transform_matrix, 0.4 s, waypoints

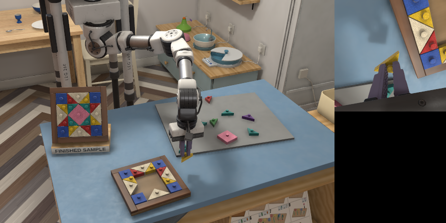R 848 133 85, -1 1 -100, -13 -99 0, 11. Base. Camera 1786 -343 936, -77 33 -54, 39 92 1
matrix: 0.991 -0.130 -0.012 0.848 -0.130 -0.992 0.006 0.133 -0.013 -0.004 -1.000 0.085; gripper: 0.011
base: 0.000 0.000 0.000

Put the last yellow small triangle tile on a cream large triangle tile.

matrix: 0.936 0.352 -0.003 0.915 0.352 -0.936 0.008 -0.012 0.000 -0.009 -1.000 0.081; gripper: 0.000
